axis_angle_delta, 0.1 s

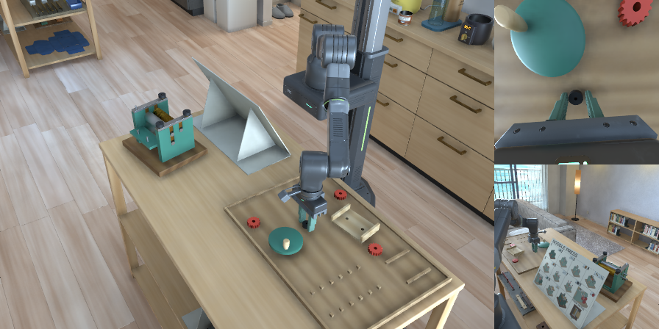R 546 537 25, 0 1 -100, -2 -100 -1, 33. Base. Camera 1239 1306 1073, -41 -66 -63, -85 53 0

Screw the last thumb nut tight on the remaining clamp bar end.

position: 0.0 0.0 0.0; rotation: 0.63 -0.74 -0.22 0.1; gripper: 1.3
base: 0.0 0.0 0.0
